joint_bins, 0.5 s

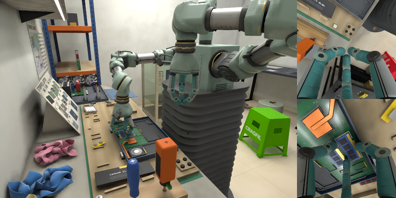R joints 90 10 -103 93 -120 91 -63, 477 14 42, 3 0 -100, 50 -87 1, 43, tips 0 -31 147, 24 14 146, -25 15 147. L joints 138 61 -115 127 -99 112 -95, 348 294 276, 0 0 -100, -50 -87 0, 7, tips 0 11 147, 10 -6 146, -10 -6 147. Torso joints 329. Base. Camera 657 737 467, -37 -87 -33, -92 40 0

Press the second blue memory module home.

131 129 129 129 130 130 127 74 128 130 128 128 128 128 130 127 128 128 128 128 128 128 128 128 12 128 128 128 128 128 128 128 128 128 128 128 128 128
